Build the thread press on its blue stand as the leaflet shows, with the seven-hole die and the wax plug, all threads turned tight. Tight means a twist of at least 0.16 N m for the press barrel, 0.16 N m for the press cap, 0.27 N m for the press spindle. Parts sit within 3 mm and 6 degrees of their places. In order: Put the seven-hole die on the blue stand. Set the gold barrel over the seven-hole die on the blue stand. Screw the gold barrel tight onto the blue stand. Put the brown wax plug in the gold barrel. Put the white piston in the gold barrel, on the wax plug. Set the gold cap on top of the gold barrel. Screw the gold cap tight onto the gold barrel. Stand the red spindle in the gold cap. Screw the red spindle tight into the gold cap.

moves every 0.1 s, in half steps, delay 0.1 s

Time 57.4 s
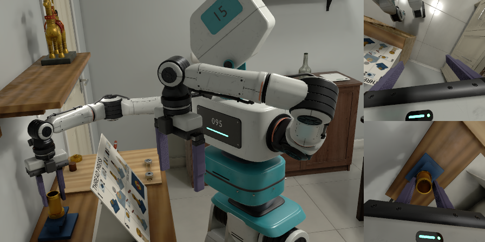C521 R379677533500600500580501560042e426614592 L493618456500600500561500421128e564564435

R501500502500500500490
R501500502500528500490e499494503
R501500502500572500490
R501500502500600500500
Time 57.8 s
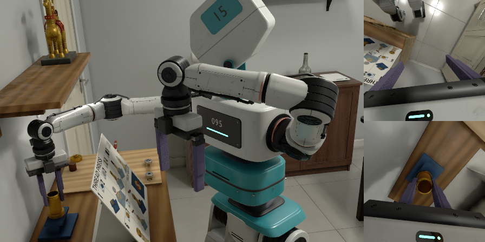C521 R379677533500600500588500547042e426613592 L493618456500600500561500421128e564564435

R501500502500606500500
R503500501500608500500e499496503
R503500501500608500500
R504500503500608500500
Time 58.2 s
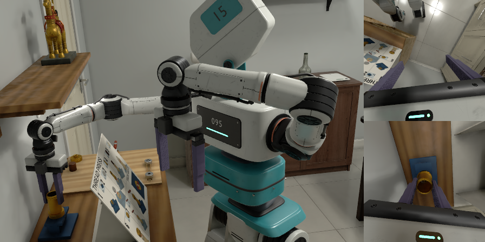C521 R379678533500600500595500470042e426613592 L493618456500600500561500421128e564564435

R504500503500608500500
R504500503500608500500e499498503
R504500503500608500500
R503500501500608500500
